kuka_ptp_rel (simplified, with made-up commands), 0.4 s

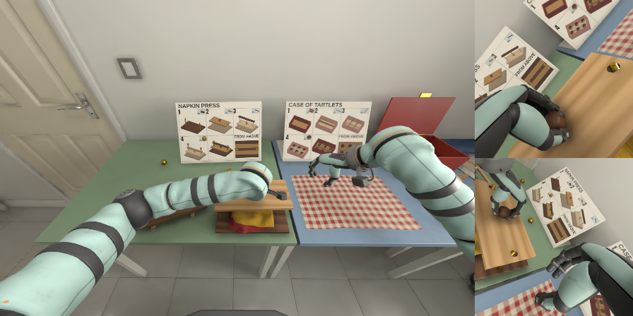R joints 36 60 -9 122 99 -102 47, 465 -253 204, 1 0 -100, 86 50 1, 32, tips 13 17 104, 20 62 105, 6 62 105. L joints 70 18 -60 101 68 -120 118, 478 -53 119, 2 0 -100, -100 5 -2, 12, tips 13 -25 104, 20 -50 105, 5 -50 104. Torso joints 239. Base. Head 0 34. Camera 143 0 572, 75 0 -66, 0 -100 0

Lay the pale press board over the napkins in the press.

R: PTP_REL {A1 -0.22, A2 0.42, A3 0.26, A4 0.84, A5 0.19, A6 -0.02, A7 0.56}
R: GRIP(31.9)
L: PTP_REL {A1 1.65, A2 0.44, A3 2.13, A4 2.03, A5 3.13, A6 -3.52, A7 1.81}
L: GRIP(0.0)
L: SET_thumb({thumb_x -1.8, thumb_y -0.1, thumb_z -0.6})
